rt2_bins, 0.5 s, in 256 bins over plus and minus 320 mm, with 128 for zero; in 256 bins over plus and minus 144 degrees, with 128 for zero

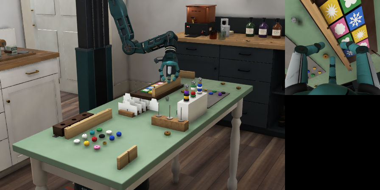R 447 63 87, -6 0 -100, -56 83 4, 49, tips 0 -33 152, 28 16 153, -29 17 152. Base. Camera 1609 -1639 644, -60 74 -30, 78 62 -2

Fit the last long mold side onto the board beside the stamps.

0 128 128 144 128 128 128 170 128 128 128 128 128 128 128 128 128 128 128 128
